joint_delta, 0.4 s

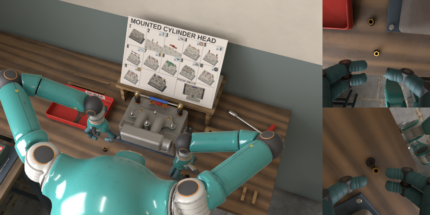R joints 84 60 -95 133 68 -69 -51, 300 -158 32, 0 1 -100, -83 56 0, 27, tips 0 -23 129, 12 22 130, -12 21 130. L joints 97 70 -98 133 -98 67 -11, 331 193 94, 0 0 -100, -8 -100 0, 27, tips 0 23 129, 12 -22 131, -12 -22 131. Torso joints 471. Base. Camera -427 -299 1531, 55 17 -82, 27 -96 -2

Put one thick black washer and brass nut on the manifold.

R499499499499500501499501t500499500i500500500m500500500 L458463463470430463521499t500500500i500500500m500500500 B500500500
